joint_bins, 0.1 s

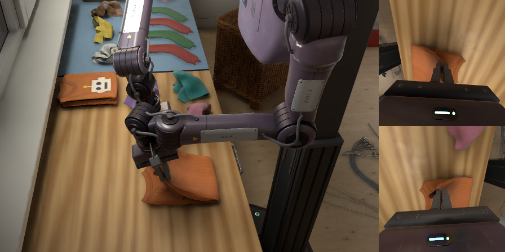R joints 72 15 -115 86 -64 -2 73, 342 -43 870, -24 1 -97, -97 2 24, 3. L joints -8 -7 -9 96 -25 -105 -56, 347 101 870, -24 1 -97, 97 -2 -24, 7. Torso joints 890. Base. Camera 424 882 1717, -13 -75 -65, -99 15 3

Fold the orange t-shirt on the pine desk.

127 125 128 120 128 133 124 0 132 127 130 122 128 128 127 18 128 128 128 128
